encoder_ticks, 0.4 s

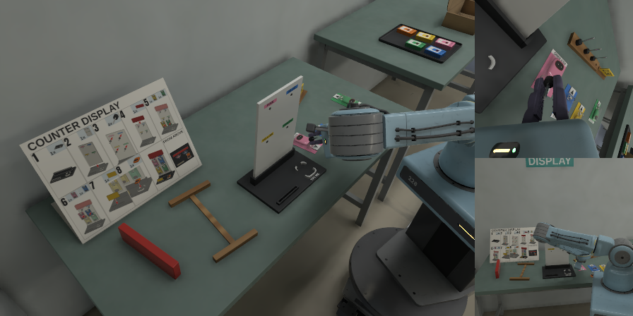R joints 1 78 -53 143 10 -74 -155, 308 -348 74, 28 -69 -67, -13 -72 69, 14. Torso joints 529. Base. Camera 897 359 850, -29 -65 -70, -91 41 0
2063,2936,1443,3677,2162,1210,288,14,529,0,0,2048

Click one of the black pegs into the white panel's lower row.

1835,2996,1440,3655,2405,1299,264,0,529,0,0,2048
